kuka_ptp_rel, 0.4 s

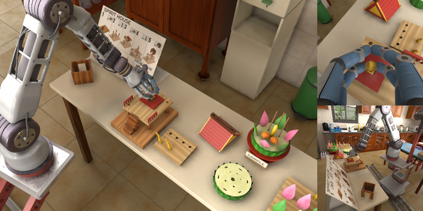R joints 11 31 124 87 -38 55, 764 -256 964, 23 -67 -70, -95 -32 -2, 0, tips 18 -5 146, 18 8 146, -18 16 147, -18 -15 147. Torso joints 445. Base. Camera -48 -718 1997, 56 30 -77, 48 -88 1

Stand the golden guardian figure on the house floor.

PTP_REL {A1 0.23, A2 0.41, A3 0.20, A4 -1.49, A5 0.22, A6 1.05}
